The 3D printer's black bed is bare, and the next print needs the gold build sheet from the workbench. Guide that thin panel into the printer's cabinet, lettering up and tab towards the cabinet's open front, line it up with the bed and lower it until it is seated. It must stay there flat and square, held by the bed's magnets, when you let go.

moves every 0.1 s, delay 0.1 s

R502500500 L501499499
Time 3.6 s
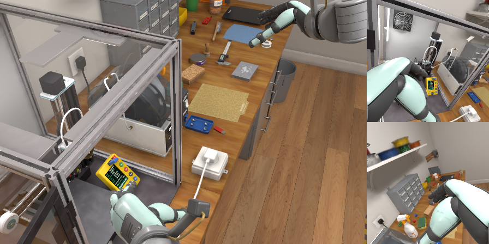C541 R537587429423558528530493595096t515488623i521606624m504606625r487607622e641566430 L487621337531565569590503457096t515512623i521394624m504394625r487393622e493648232

hold
Ri501500500r500489501
Ri502500500m501500500r500458494 L502499500
Ri502500500m502500500r502437467
Rm502500500r503451448
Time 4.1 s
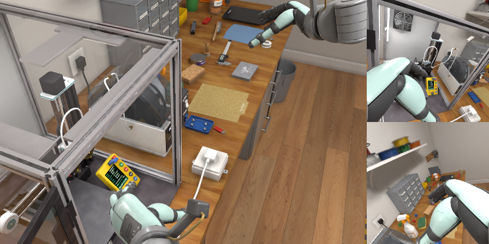C541 R537588429424558528530494595096t515488623i523605624m505606625r487576620e641566430 L487621337531565569590503457096t515512623i521394624m504394625r487393622e493648232

Rr502479458
Rr501497480
Rr500499493
Ri500498501r500500495
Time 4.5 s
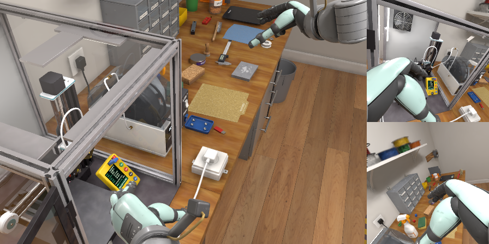C541 R537588429424558528530494595096t515488623i523606624m506606625r490540570e641566430 L487621337531565569590503457096t515512623i521394624m504394625r487393622e493648232

R503500503499499500500t500504501i500493501m500496500 L503500496500501500500
R502502509498498501500t500507501i500490501m500493500 L505501492500503500500
R503506519497496502500t500509501i501489500m500490500 L509503485500506500500
R504511529495494502500t500510501i501490500m500490500 L513505478500510500500
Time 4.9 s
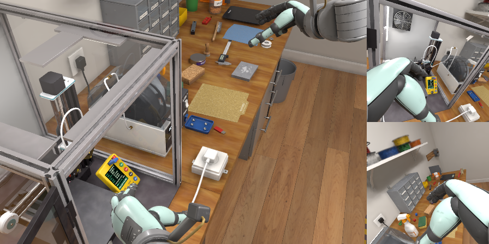C541 R536588432422558525528496596090t515493624i523596626m506601625r490540566e642575434 L488622334534565568589502454096t515512623i521394624m504394625r487393622e495648228

R505512531494494502500t500510500i500490500m500489500 L513506477500510500500
R504510524495496502500t500511500i500490500m500489500e482565522 L509504482500507500500
R503508518497496501500t500510500i500490500m500489500 L507503486500506500500
R501509516497496501500t500510500i500490500m500489500 L506503487500506500500
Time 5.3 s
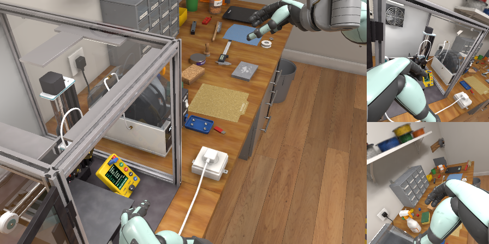C541 R537592443419557514520504598064t515506625i524583626m506587625r490540566e633610445 L493624326542565563582503443096t515512623i521394624m504394625r487393622e500649218

R501509516497496501500t500511500i500489500m500489500e480538502 L506503488500505500500
R502508516497496501500t500510500i500489500m500489500 L508503488500505500500
R502508521496495502500t500510500i500489500m500490500 L509503484500507500500
R500514537493492503500t500510500i500494500m500490500 L511507475500511500500
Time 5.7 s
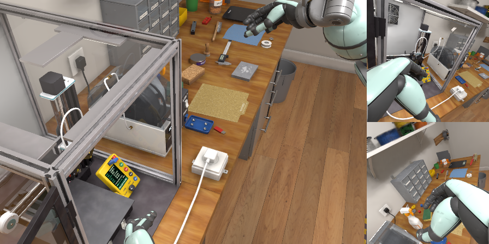C541 R536595451418557506514509599037t515519625i524569626m506573625r490540566e626628444 L496626321547565560577503437096t515512623i521394624m504394625r487393622e504650212

R499521552491489504500t500511500i500494500m500495500 L512509467500515500500
R499525559490487505500t500504500m500495500 L511511465500516500500
R498526559490487504500t500504500m500496500 L510510467500516500500
R497526554491490503500t500506498i499496499m500497499e486506500 L508509471500515500500
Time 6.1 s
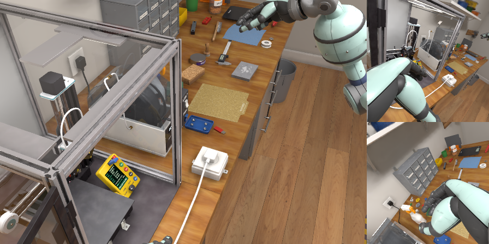C541 R534604473416552484496523597020t515528625i524562626m506564626r490540566e622643440 L501630307558565549562503422096t515512623i521394624m504394625r487393622e514650200

R494529548493492501500t500501500i500499500m500499500e483500503 L506508475500513500500
R490534540497496499500t500501500e486498503 L504506482500509499500
R487540533500500496500t501510497i499496498m500495498r500500498 L503503489500505499500
R484545525504504493500t500501500i500501500m500499500r500501500 L502501494500502500500
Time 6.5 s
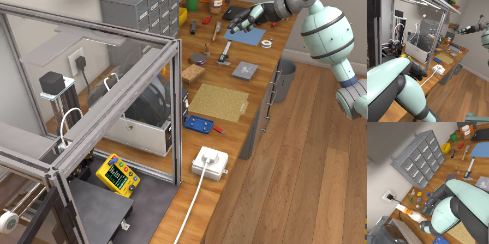C541 R530618493418551472487531594015t515531624i524561626m506562625r490540566e618644440 L503633298565565539549503413096t515512623i521394624m504394625r487393622e518651198

R482549519507507491500r500500501
R480551515508508489500r500500501
R479552514509509488500
R478553514510509488500
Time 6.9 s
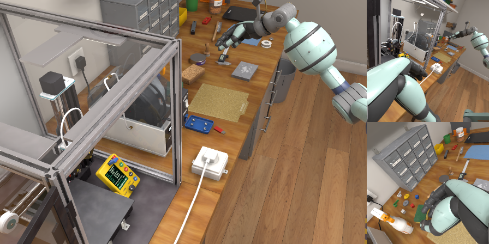C541 R522641502425564485500523597014t515533624i524561625m506561625r490540566e615648438 L504633297566565538548503412096t515512623i521394624m504394625r487393622e518651197

R478552513510509489500
R478552513510509489500 L502499499
R478550513509509489500
R478547512508508490500
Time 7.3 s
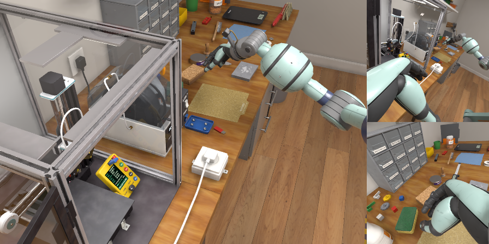C541 R513665510436577504515507599014t515532624i524562626m506562625r490540566e604653435 L504633297566565538548503412096t515512623i521394624m504394625r487393622e518651197

R478543511507507492500
R479538509506505494500
R482531507504503495500
R486522505502502497500
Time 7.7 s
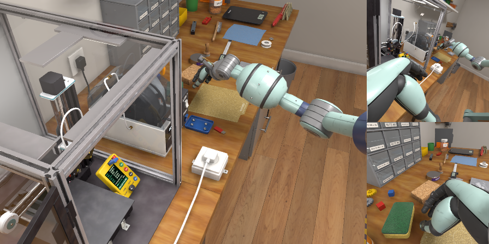C541 R504685515447583516524496597014t515532624i524562626m506562625r490540566e590656431 L504633297566565538548503412096t515512623i521394624m504394625r487393622e518650197

R489514503
R493508502
R497504501500501500500
R500501499
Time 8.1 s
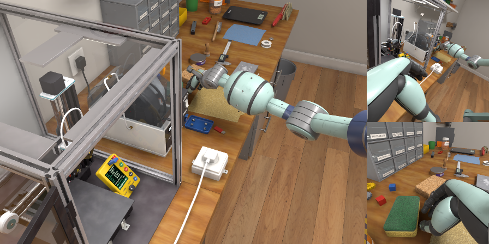C541 R500692517449584518525495597014t515532624i524562626m506562625r490540566e583655430 L504633297566565538548503412096t515512623i521394624m504394625r487393622e518650197

hold
hold
hold
hold
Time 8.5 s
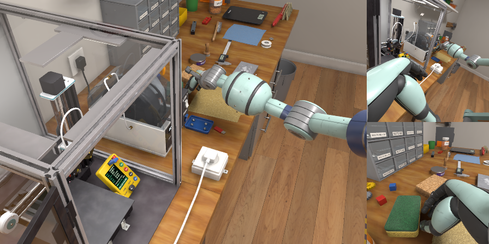C541 R499692517449584518525495597014t515532624i524562626m506562625r490540566e583655429 L504633297566565538548503412096t515512623i521394624m504394625r487393622e518650197

R504498499 L502499498
L503499498
hold
hold
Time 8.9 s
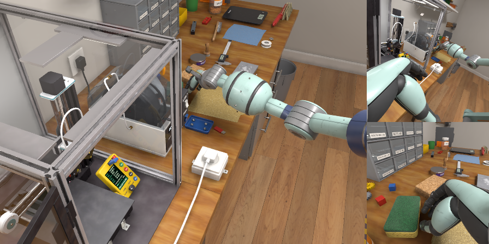C541 R500692517449584518526495597014t515532624i524562626m506562625r490540566e583655430 L504633297566565538548503412096t515512623i521394624m504394625r487393622e518650197

hold
R503500498
R503502498
R503503498
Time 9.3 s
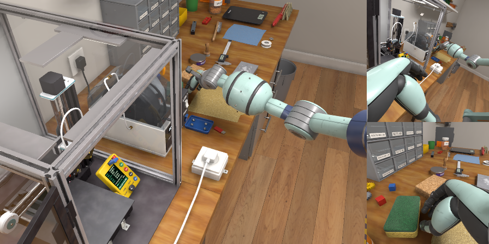C541 R500692517449584518525495597014t515532624i524562626m506562625r490540566e583655429 L504633297566565538548503412096t515512623i521394624m504394625r487393622e518650197

R502504498
R502505498
R502505498
R503504498
